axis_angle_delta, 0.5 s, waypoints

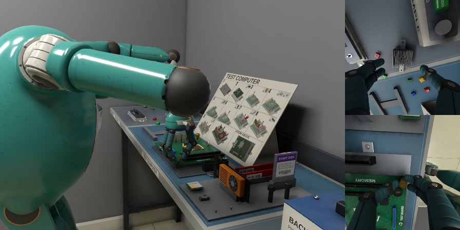R 362 -190 893, -1 0 -100, -100 -10 1, 13, tips 0 -16 144, 12 11 145, -12 17 146. L 554 397 938, -1 1 -100, 94 -33 -1, 75, tips 0 47 145, 12 -46 146, -12 -46 147. Base. Camera 45 -966 1223, 35 91 -23, 94 -35 2

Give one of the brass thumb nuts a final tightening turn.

right position: 0.1 0.3 0.0; rotation: 0.01 -0.04 -1.00 0.6; gripper: 1.3; thumb: 0.0 -0.2 0.1; index: 0.0 0.4 0.2; middle: 0.0 -0.7 0.0
left position: 0.0 0.0 0.0; gripper: 7.5; thumb: 0.0 0.0 0.0; index: 0.0 0.1 0.0; middle: 0.0 0.0 0.0
